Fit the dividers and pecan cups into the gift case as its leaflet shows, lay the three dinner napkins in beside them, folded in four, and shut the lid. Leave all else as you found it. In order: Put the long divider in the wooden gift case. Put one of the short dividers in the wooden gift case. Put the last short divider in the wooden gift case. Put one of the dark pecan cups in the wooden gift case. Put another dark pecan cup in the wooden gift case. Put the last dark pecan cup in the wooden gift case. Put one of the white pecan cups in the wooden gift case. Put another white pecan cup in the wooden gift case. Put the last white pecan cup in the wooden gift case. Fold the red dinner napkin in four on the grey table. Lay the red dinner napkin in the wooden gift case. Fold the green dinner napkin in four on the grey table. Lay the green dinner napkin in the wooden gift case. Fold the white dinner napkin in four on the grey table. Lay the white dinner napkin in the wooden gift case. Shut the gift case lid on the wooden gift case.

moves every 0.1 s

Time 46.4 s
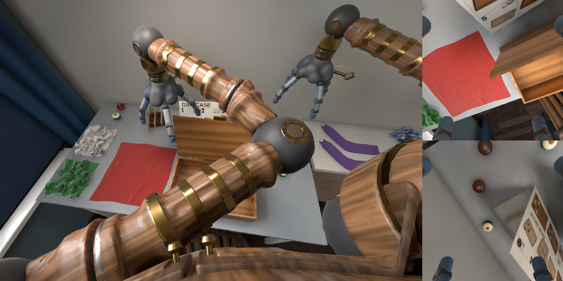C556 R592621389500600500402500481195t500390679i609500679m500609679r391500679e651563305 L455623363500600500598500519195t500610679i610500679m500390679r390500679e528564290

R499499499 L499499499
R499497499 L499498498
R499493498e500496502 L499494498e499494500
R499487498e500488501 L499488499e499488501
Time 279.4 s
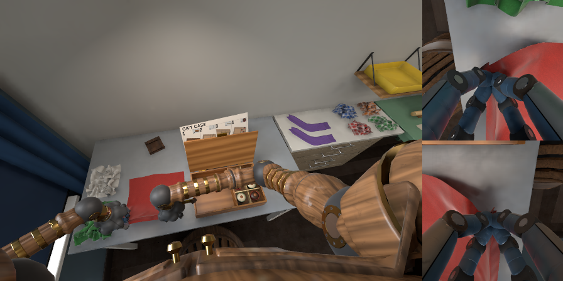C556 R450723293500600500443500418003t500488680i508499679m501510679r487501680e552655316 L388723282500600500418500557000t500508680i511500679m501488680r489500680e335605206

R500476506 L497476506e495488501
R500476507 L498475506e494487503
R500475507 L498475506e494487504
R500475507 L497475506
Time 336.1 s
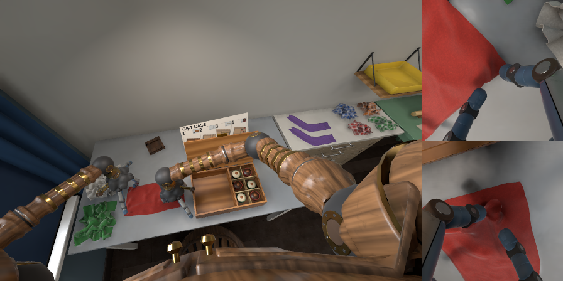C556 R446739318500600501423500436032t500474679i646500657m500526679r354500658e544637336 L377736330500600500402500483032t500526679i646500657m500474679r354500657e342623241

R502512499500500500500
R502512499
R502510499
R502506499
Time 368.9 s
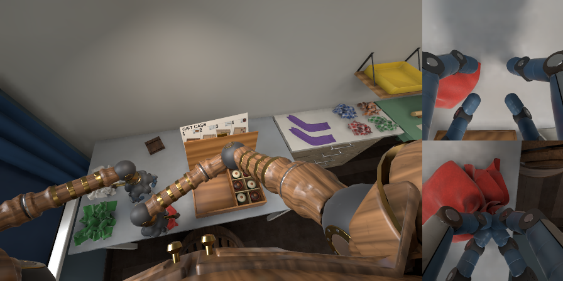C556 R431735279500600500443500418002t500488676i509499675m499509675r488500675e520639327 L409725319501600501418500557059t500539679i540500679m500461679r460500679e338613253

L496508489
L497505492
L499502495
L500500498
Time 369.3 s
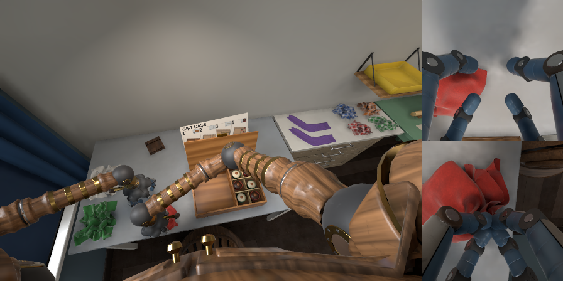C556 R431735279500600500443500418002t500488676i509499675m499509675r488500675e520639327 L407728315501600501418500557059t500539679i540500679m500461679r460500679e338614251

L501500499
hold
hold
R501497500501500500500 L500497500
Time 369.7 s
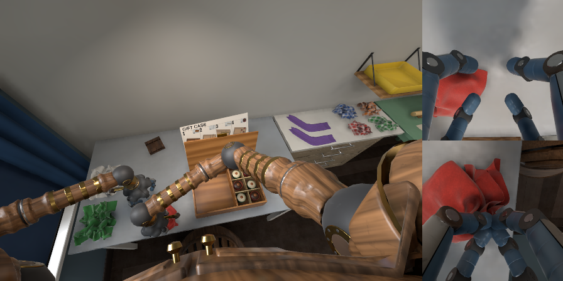C556 R431735279500600500443500418002t500488676i509499675m499509675r488500675e520639327 L407728315501600501418500557059t500539679i540500679m500461679r460500679e338614250

R501493501502500500500 L499495502
R500487502504500501500 L498491504e499497502
R499482504506500501500 L496488506e498495503
R498478506507500501500 L494486508e497492504
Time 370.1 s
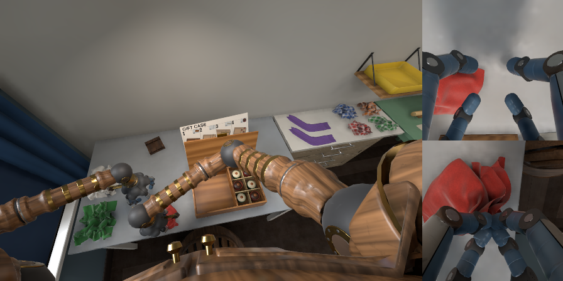C556 R431731281499600505443503418002t500488676i509499675m499509675r488500675e519637329 L406725317501600501418500557059t500539679i540500679m500461679r460500679e337612251

R498475506508500502500 L494484510e496490505
R498474506509500502500 L494483510e496489506
R499475506509500501500 L493483510e496490505
R498475507509500501500 L494483509e497491505
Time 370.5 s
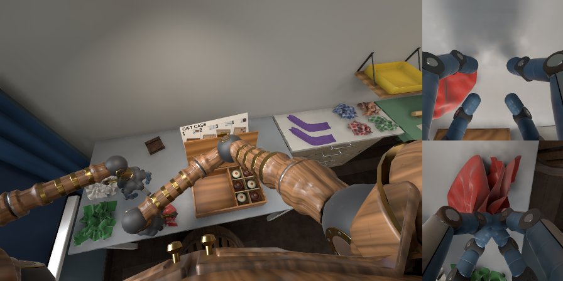C556 R430719285496598518442513419002t500488676i509499675m499509675r488500675e516633331 L402717322501600501418500557059t500539679i540500679m500461679r460500679e335607253

R498475507508500501500 L494483509e497490505
R498475507508500501500 L495483509e497489506
R497475508507500501500 L496482509e498490506
R497476508507500501500 L497482508e498491506
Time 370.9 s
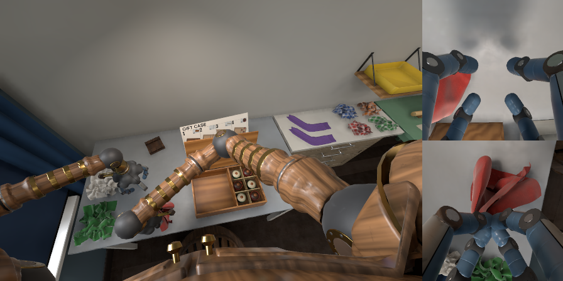C556 R428709288495596529442520421002t500488676i509499675m499509675r488500675e511628334 L400711326501600501418500557059t500539679i540500679m500461679r460500679e333602254

R498475509507500501500 L498481508e498491506
R498475509507500501500 L499481507
R497475509507500501500 L499481508
R497476509507500501500e488485504 L499481508
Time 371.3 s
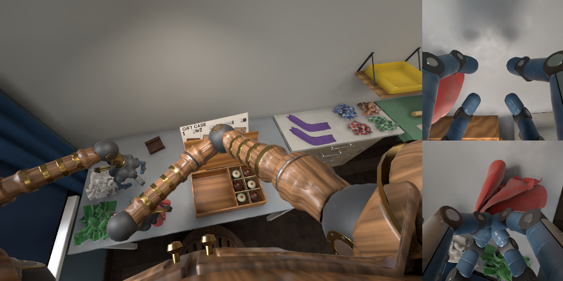C556 R426696293493592539442528424002t500488676i509499675m499509675r488500675e508622336 L399701330501600501418500557059t500539679i540500679m500461679r460500679e332598256

R497477508507500501500e488483505 L499480507
R497479508506501501500e485478506 L499482506
R498481507505501501500e484472508 L500485505
R499486504504500500500e486475506 L500490503
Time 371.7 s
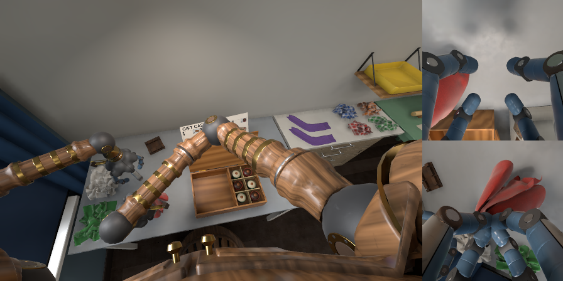C556 R425687298491588547441534427002t500488676i509499675m499509675r488500675e502613339 L398694333501600501418500557059t500539679i540500679m500461679r460500679e331594258

R500492502e490483504 L501493502
R501496501501500500500e495492502
Re499497501
hold
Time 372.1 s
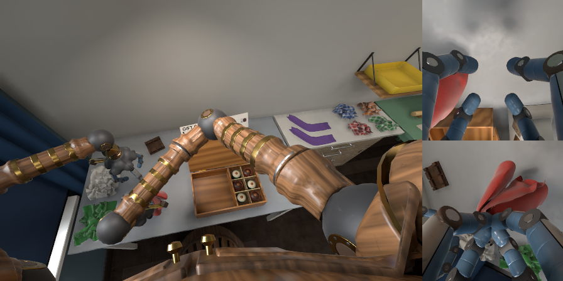C556 R424685299491587549441535427002t500488676i509499675m499509675r488500675e499608340 L398692334501600501418500557059t500540679i540500679m500461679r460500679e331593259

hold
hold
hold
hold
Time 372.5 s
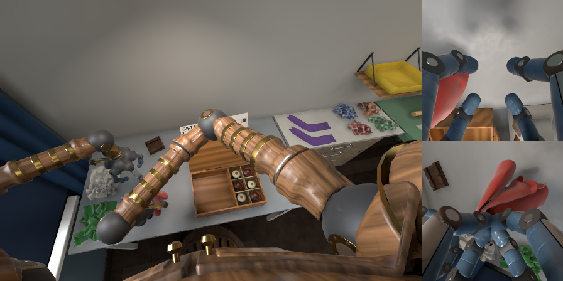C556 R424685299492587549441535427002t500488676i509499675m499509675r488500675e499608340 L398693334501600501418500557059t500540679i540500679m500461679r460500679e331593259

hold
hold
hold
hold
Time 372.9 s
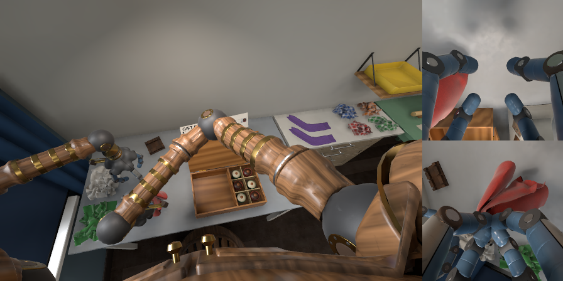C556 R424685299492587549441535427002t500488676i509499675m499509675r488500675e499608340 L398693334501600501418500557059t500539679i540500679m500461679r460500679e331593259

hold
hold
hold
hold
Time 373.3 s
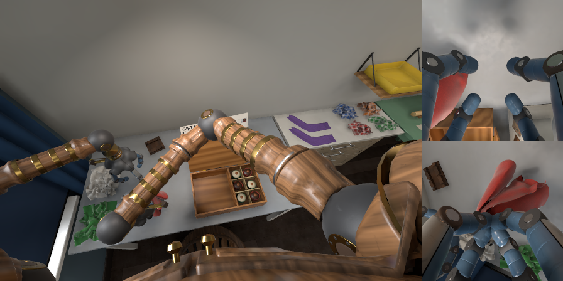C556 R424685299492587549441535427002t500488676i509499675m499509675r488500675e499608340 L398693334501600501418500557059t500539679i540500679m500461679r460500679e331593259

hold
hold
hold
hold
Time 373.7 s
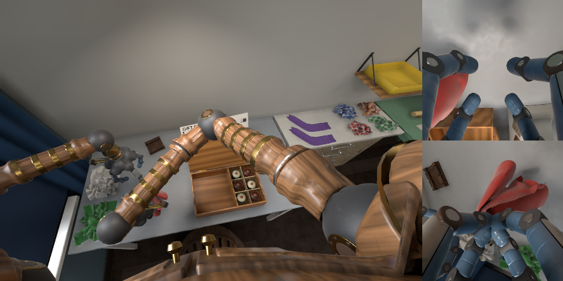C556 R424685299492587549441535427002t500488676i509499675m499509675r488500675e499608340 L398693334501600501418500557059t500539679i540500679m500461679r460500679e331593259

hold
hold
hold
R501499499500499500500
R501499498500498499500 L501499499
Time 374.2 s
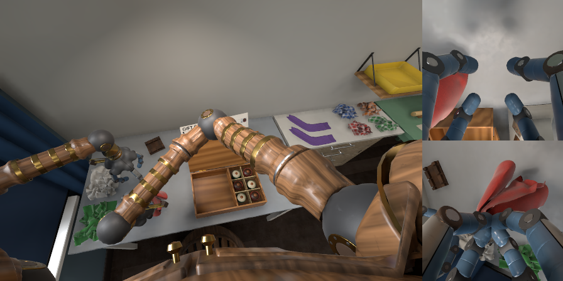C556 R424685298491587549442535427002t500488676i509499675m499509675r488500675e499608340 L398693334501600501418500557059t500539679i540500679m500461679r460500679e331593259

R502500498501496497500
R502500498501494496500 L500499498
R501499498501491496500 L500500498
R501498498501489495500 L500500498
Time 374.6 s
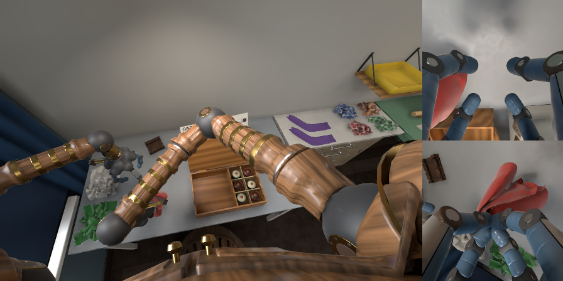C556 R424685298491587549451539422002t500488676i509499675m499509675r488500675e498606340 L397693334501600501418500557059t500539679i540500679m500461679r460500679e331593258

R502499498501488493500
R502500498501487492500 L500500498
R501499498502487493500 L500500498
R502499497502487493500 L499500498
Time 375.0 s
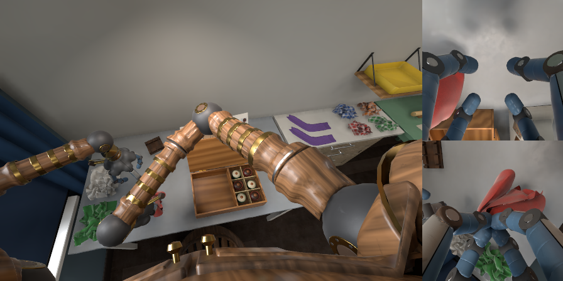C556 R424685297491587549471545416002t500488676i509499675m499509676r488500675e495601341 L397693333501600501418500557059t500540679i540500679m500461679r460500679e331593258

R502499497501487492500
R501499498501487492500e492485501 L500500498
R502499498501487492500 L500500498
R502499498501487493500 L500500498
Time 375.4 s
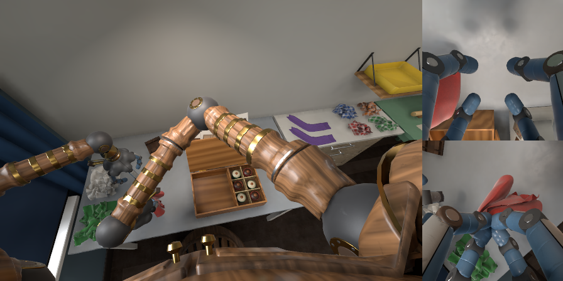C556 R425685297492587549498549413002t500488676i509499675m499509676r488500675e492595341 L396694333501600501418500557059t500540679i540500679m500461679r460500679e331593257

R502499497501487493500 L500499498
R501499497501487493500 L500499498
R501499497501486492500 L500500498
R502499497502486492500 L499500498
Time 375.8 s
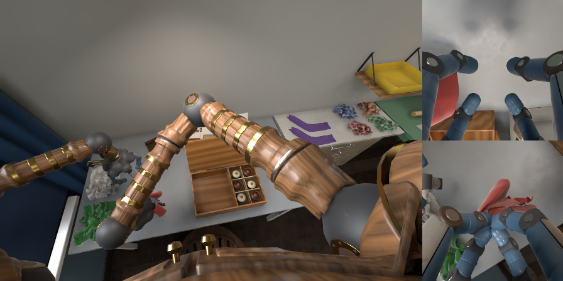C556 R425685296492587549522550416002t500488676i509499675m499509676r488500675e489591340 L395694332501600501418500557059t500539679i540500679m500461679r460500679e331593256

R502499498502487493500 L499500498
R501499497501487493500 L500500497
R501499497501487492500 L500500497
R502499498501487492500e492487497 L500500498
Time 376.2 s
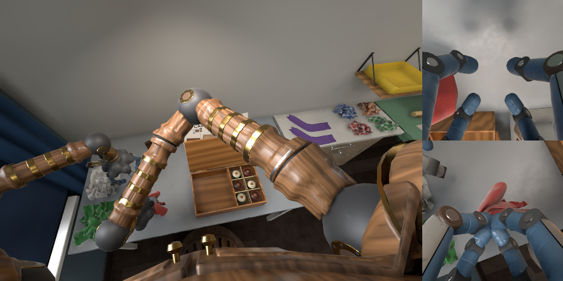C556 R425685295492587549545547424002t500488676i509499675m499509676r488500675e486586340 L395694332501600501418500557059t500539679i540500679m500461679r460500679e330593255

R502499498501487493500 L500500498
R501499497501487493500 L500500498
R502500497501487492500 L500500498
R502499498501487493500 L499500498
